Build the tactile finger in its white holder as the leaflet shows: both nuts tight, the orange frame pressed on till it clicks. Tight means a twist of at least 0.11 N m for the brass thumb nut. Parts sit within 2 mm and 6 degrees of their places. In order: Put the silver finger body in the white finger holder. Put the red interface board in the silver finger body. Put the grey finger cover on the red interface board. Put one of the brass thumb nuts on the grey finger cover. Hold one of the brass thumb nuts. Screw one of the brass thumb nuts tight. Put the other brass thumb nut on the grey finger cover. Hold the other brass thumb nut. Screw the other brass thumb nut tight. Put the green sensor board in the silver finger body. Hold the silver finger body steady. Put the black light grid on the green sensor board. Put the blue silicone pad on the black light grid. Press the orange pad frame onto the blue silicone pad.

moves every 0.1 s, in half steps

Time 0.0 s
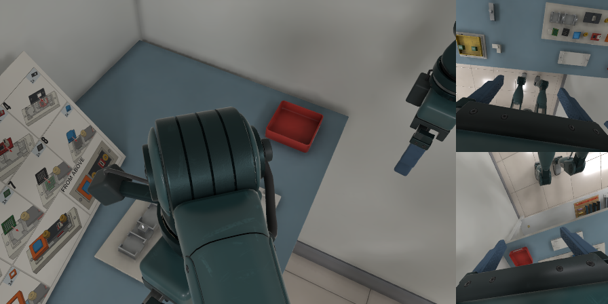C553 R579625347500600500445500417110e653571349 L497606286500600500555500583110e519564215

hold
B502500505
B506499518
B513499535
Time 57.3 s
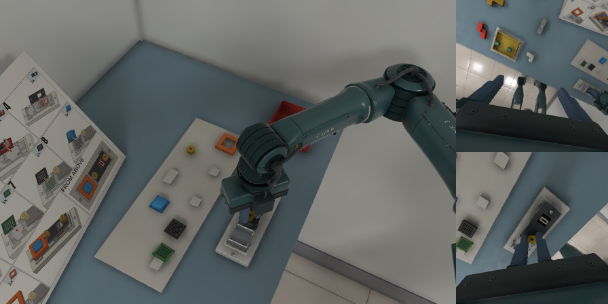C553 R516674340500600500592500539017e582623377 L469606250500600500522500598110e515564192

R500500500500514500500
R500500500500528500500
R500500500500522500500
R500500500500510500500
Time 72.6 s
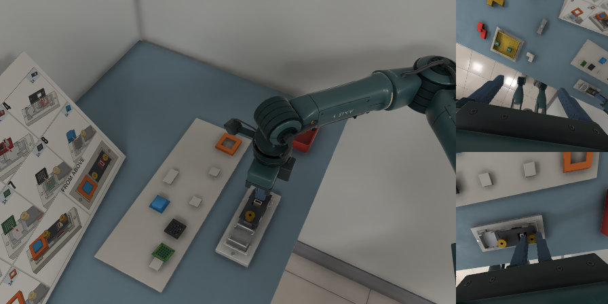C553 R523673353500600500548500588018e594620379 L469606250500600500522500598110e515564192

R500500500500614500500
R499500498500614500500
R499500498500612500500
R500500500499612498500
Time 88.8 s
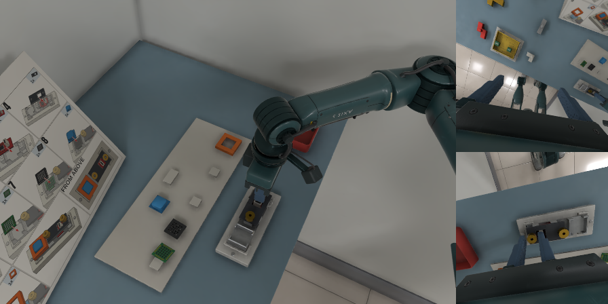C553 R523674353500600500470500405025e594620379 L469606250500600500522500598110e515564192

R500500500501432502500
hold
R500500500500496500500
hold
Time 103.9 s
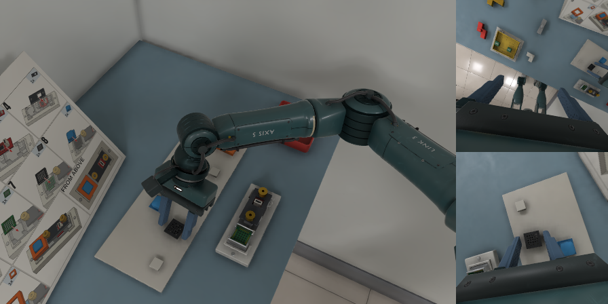C553 R479680334479591465414500551045e565632370 L469606250500600500522500598110e515564192

hold
hold
R500498500500500500481
hold
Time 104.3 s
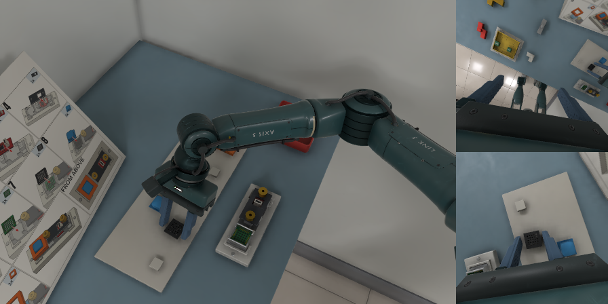C553 R479680334479591465414500551037e565632370 L469606250500600500522500598110e515564192

hold
hold
hold
hold
R500500500500500500494
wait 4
R500482500
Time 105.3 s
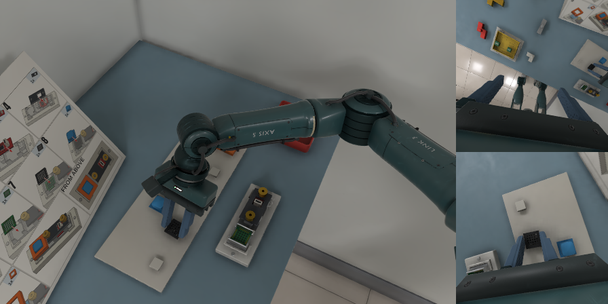C553 R479680334479591465414500551031e565632370 L469606250500600500522500598110e515564192

R504464499
R528462496500498500500
R557474491500496500500
R581486487500494500500
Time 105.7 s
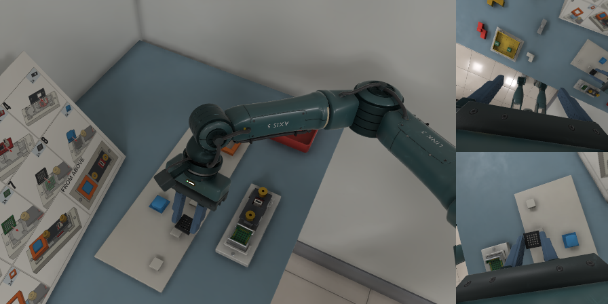C553 R487673333479591465413499549031e569629372 L469606250500600500522500598110e515564192

R595494484499494498500
R597500485499492498500
R595502484499492498500
R576508486499494498500
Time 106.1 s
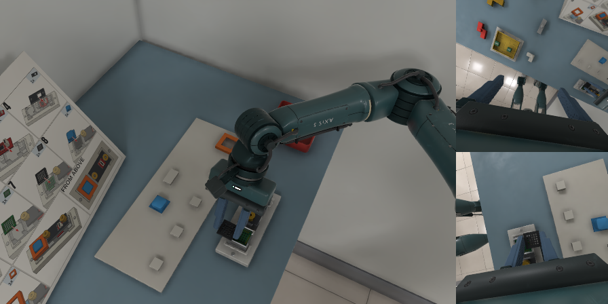C553 R505672331481591464411499545031e586626377 L469606250500600500522500598110e515564192

R549514492
R523512497
R509506498
R502500499500498500500
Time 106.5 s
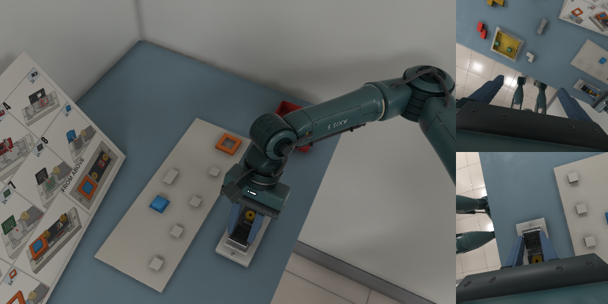C553 R512674330482591463410500544031e592625378 L469606250500600500522500598110e515564192

R500500500
hold
hold
R500504503
R499506506
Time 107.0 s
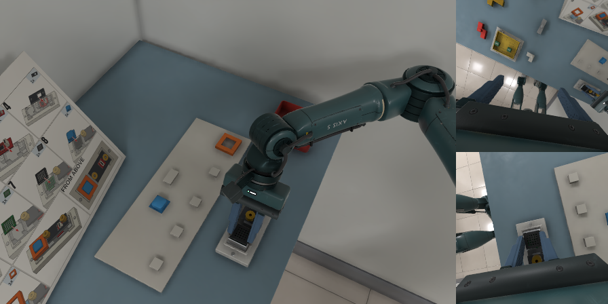C553 R512675330482591463410500544031e592625378 L469606250500600500522500598110e515564192

R501510504
R501512502
R500512500
R498510501
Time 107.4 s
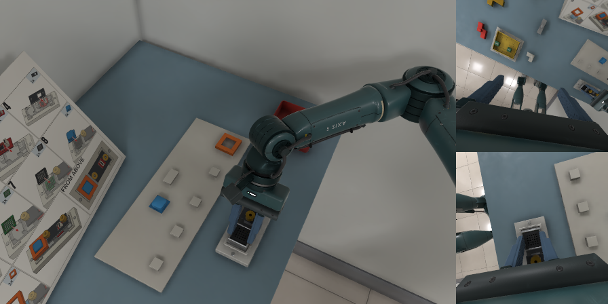C553 R512677330482591463410500544031e592625378 L469606250500600500522500598110e515564192

hold
R500502500
hold
hold
R500502500500500500511
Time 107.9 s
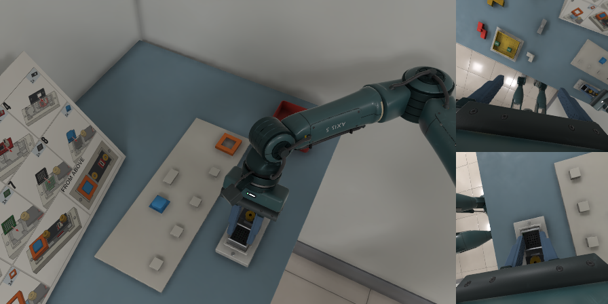C553 R512677330482591463410500544031e592626378 L469606250500600500522500598110e515564192

hold
hold
hold
R499486498
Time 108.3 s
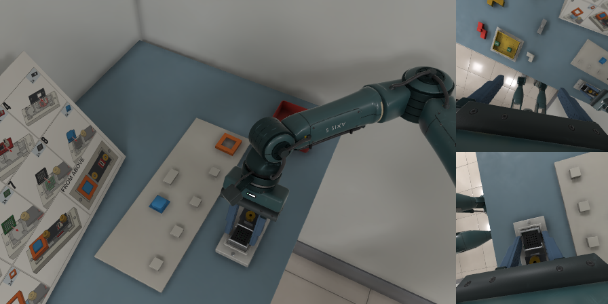C553 R512678330482591463410500544042e592626378 L469606250500600500522500598110e515564192

R499462498
R482454506503500498500
R458468520509502495500e449498494
R429488533514502492495e425504488
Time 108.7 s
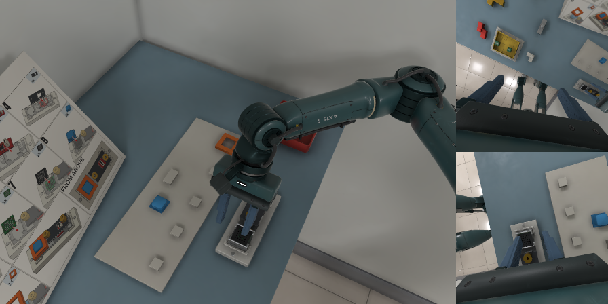C553 R506670333484593467410500544042e587625378 L469606250500600500522500598110e515564192

R414502539520502490500
R406508543526502487500
R406510546527502486500
R406510548527502486500
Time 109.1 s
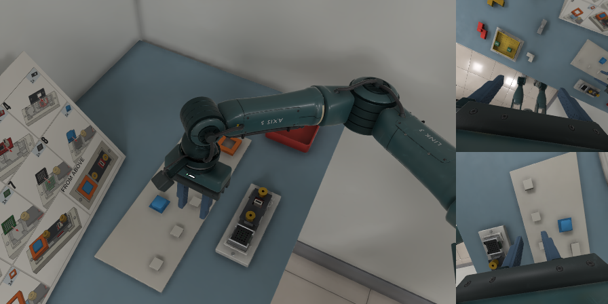C553 R488671341491598482411500545037e566626371 L469606250500600500522500598110e515564192

R409512546527502486500
R420514540524502489500
R442516530518502494500
R466516519513502497500
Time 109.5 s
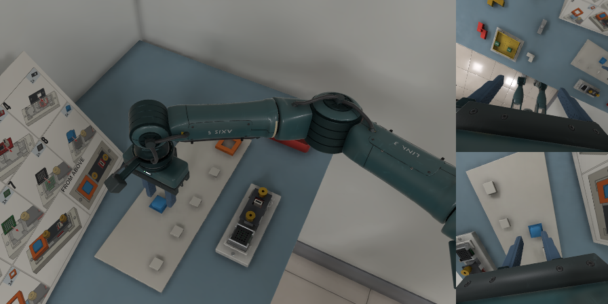C553 R471674349500600499412501547037e547624359 L469606250500600500522500598110e515564192

R486508508
hold
hold
hold
R500514503
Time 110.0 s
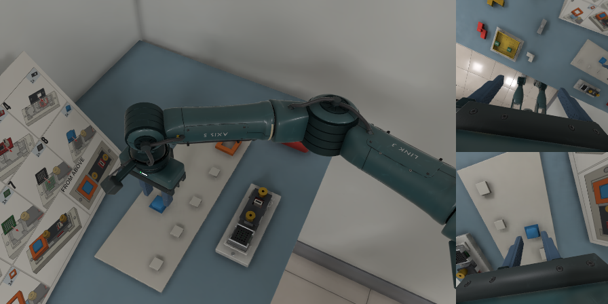C553 R470675349500600500412499547037e546624358 L469606250500600500522500598110e515564192

R500524503
R498528501499498498500
R498524501
R500518500500500500500
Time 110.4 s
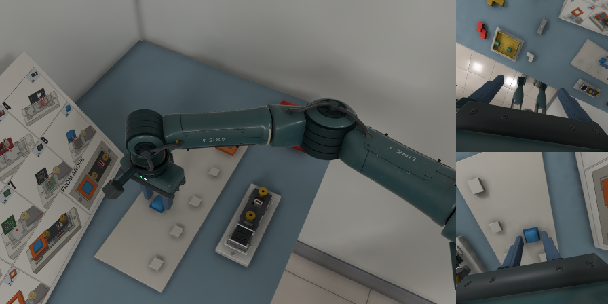C553 R470680350500600500411500547037e545626357 L469606250500600500522500598110e515564192

R500512500
R500506500
hold
hold
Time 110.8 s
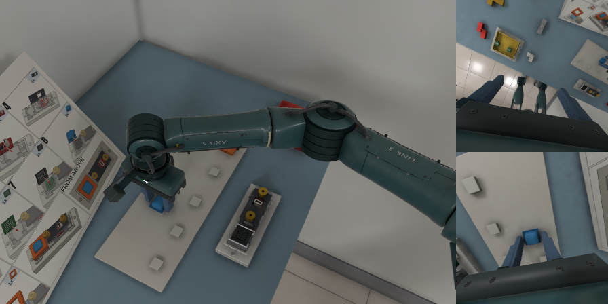C553 R470682350500600500412500547037e545627357 L469606250500600500522500598110e515564192

R500500500500500500482
hold
hold
hold
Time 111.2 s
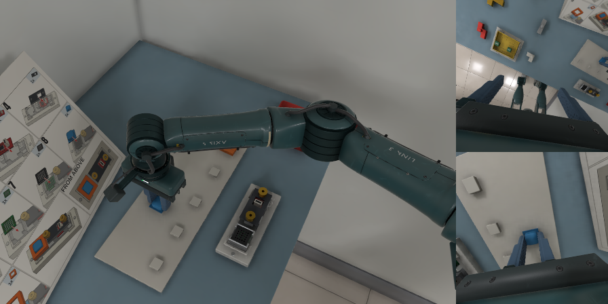C553 R470682350500600500412500547023e545627357 L469606250500600500522500598110e515564192

hold
hold
R500500500500500500495
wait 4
R500480500
R503462498
R527460486
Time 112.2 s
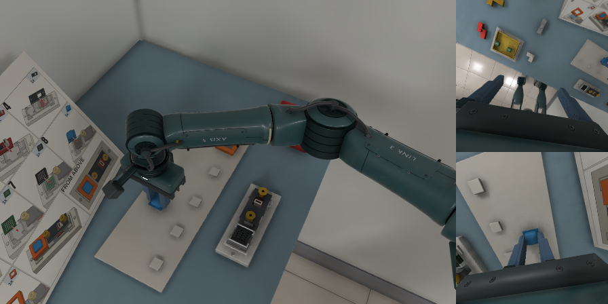C553 R470678350500600500412500547023e545625358 L469606250500600500522500598110e515564192

R556472474
R578484464499498498500
R591492457
R597496455499498498500
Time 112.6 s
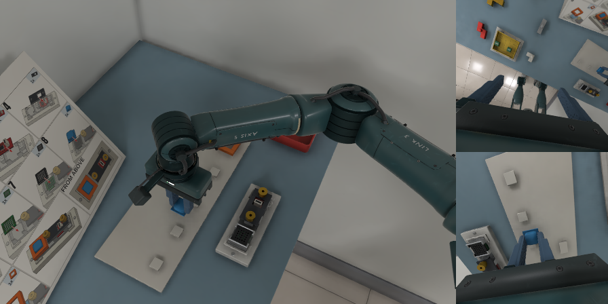C553 R485674343499600501411499546023e557625367 L469606250500600500522500598110e515564192

R600498452499496498500
R598498454
R592500456498498497500
R573506466
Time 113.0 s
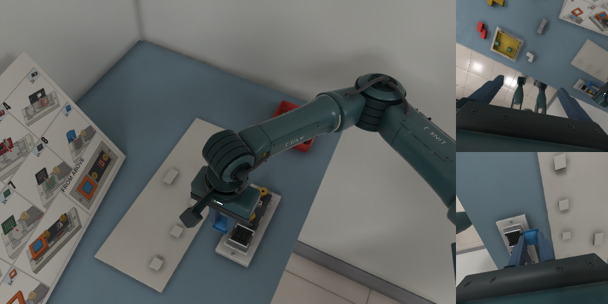C553 R505673334499600500410499544023e570625373 L469606250500600500522500598110e515564192

R552514475499498498500
R526510487
R509504495
hold
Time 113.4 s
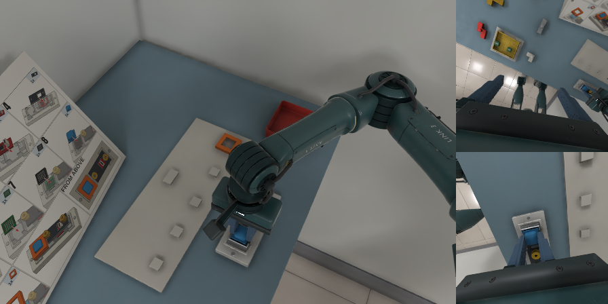C553 R512675331500600500410500543023e574626375 L469606250500600500522500598110e515564192

hold
R501504502
R501508502
R501508502e500496500
R500506500e501494502
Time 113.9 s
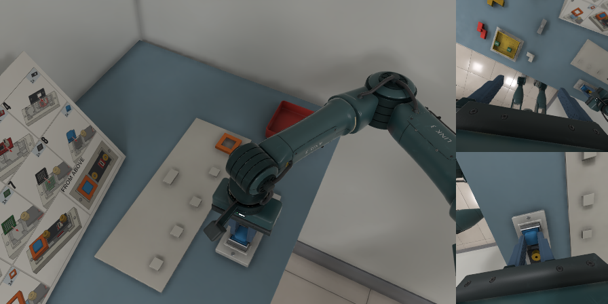C553 R512676331500600500410500543023e574626375 L469606250500600500522500598110e515564192

R498506501
hold
R500504500
R500502500
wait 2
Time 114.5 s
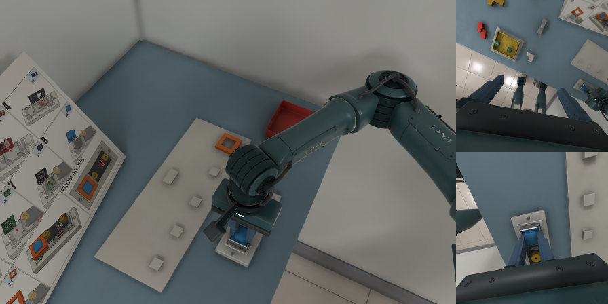C553 R512677331500600500410500543023e575625375 L469606250500600500522500598110e515564192

R500502500500500500511
hold
hold
hold
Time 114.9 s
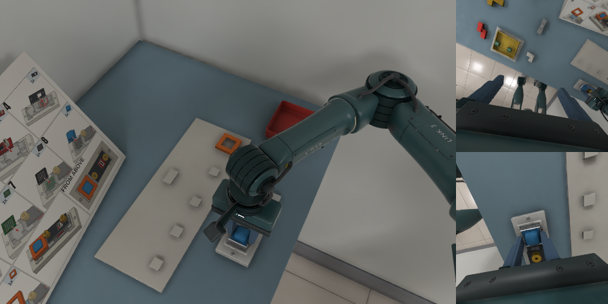C553 R512677331500600500410500543034e575625375 L469606250500600500522500598110e515564192

R500488500
R500462500
R499454518
R495468549
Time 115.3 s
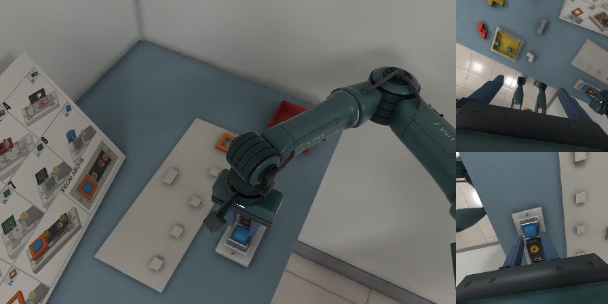C553 R512671333500600500410500543034e575624375 L469606250500600500522500598110e515564192

R493488582500502500524
R491500599
R490506607500502500500
R490508607500504500500
